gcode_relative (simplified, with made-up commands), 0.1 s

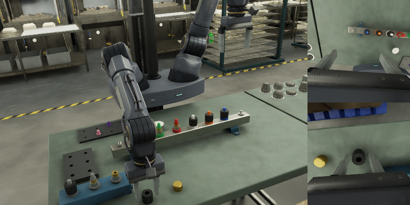R 664 -282 850, -1 0 -100, 0 -100 0, 51. L 395 207 1185, 0 0 -100, 0 -100 0, 110. Base. Camera 1267 -440 1437, -86 29 -41, 34 94 -7

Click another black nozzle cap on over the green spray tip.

T1 G91 G1 X-0.1 Y0.2 Z-1.6
